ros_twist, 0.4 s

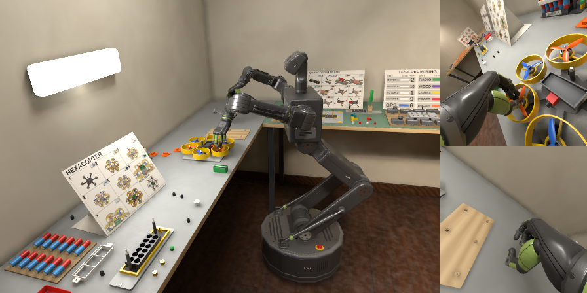R 399 -393 1009, 1 0 -100, 94 -34 1, 11, tips 17 29 106, 18 65 108, 6 44 74, -10 40 66, -21 39 59. L 478 70 891, 4 6 -100, -53 -85 -7, 5, tips 15 -37 124, 24 -57 125, 6 -58 125, -10 -43 56, -22 -42 51. Base. Camera 311 1711 1590, 9 -91 -39, -99 -7 -8

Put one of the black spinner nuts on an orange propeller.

right_twist: {linear: {x: 0.001, y: 0.000, z: 0.000}, angular: {x: 0.00, y: 0.00, z: 0.00}}
right_gripper: {position: 0.010}
right_thumb: {thumb_x: 0.000, thumb_y: 0.000, thumb_z: 0.000}
right_index: {index_x: 0.000, index_y: 0.000, index_z: 0.000}
right_middle: {middle_x: 0.000, middle_y: 0.000, middle_z: 0.000}
right_ring: {ring_x: 0.000, ring_y: 0.000, ring_z: 0.000}
right_little: {little_x: 0.000, little_y: 0.000, little_z: 0.000}
left_twist: {linear: {x: 0.000, y: -0.002, z: 0.021}, angular: {x: 0.00, y: 0.00, z: 0.00}}
left_gripper: {position: 0.000}
left_thumb: {thumb_x: 0.000, thumb_y: 0.000, thumb_z: 0.000}
left_index: {index_x: 0.000, index_y: 0.000, index_z: 0.000}
left_middle: {middle_x: 0.000, middle_y: 0.000, middle_z: 0.000}
left_ring: {ring_x: 0.000, ring_y: 0.000, ring_z: 0.000}
left_little: {little_x: 0.000, little_y: 0.000, little_z: 0.000}
cmd_vel: {linear: {x: 0.000, y: 0.000}, angular: {z: 0.000}}
